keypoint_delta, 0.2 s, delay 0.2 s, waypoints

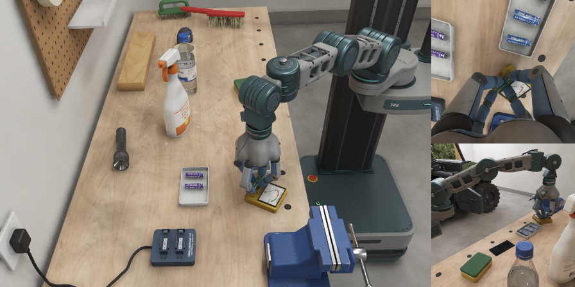R 77 775 717, 0 100 0, 87 0 -49, 7, tips 0 -12 157, 31 0 157, 0 14 157, -33 0 157. Camera 826, -2 67 74, 100 3 0

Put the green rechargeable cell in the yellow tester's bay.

R500504500506500496494500503t500511494i482500493m499483491r518500493
